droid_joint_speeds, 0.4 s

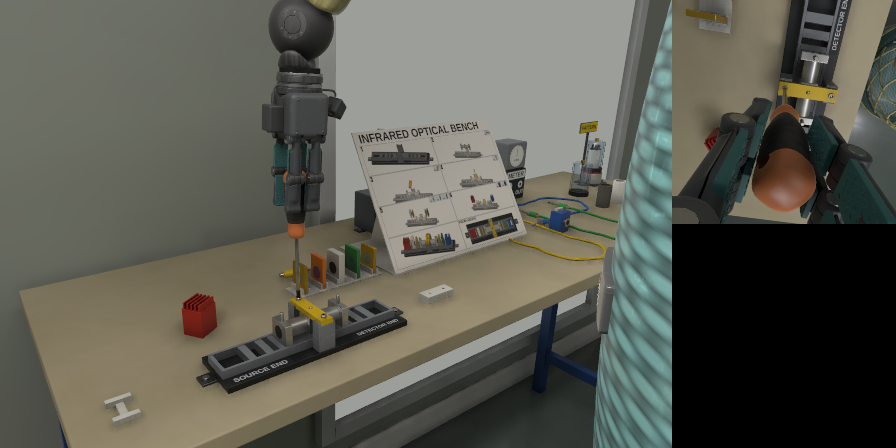R joints 154 23 -3 123 148 31 141, 601 -341 227, 3 5 -100, -81 58 0, 31. Torso joints 778. Camera 213 299 433, 43 -85 -32, -89 -45 0

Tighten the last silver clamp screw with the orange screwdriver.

[-0.01, -0.31, -0.17, 0.05, 0.55, -0.20, 0.82, 0.83, 0.000]
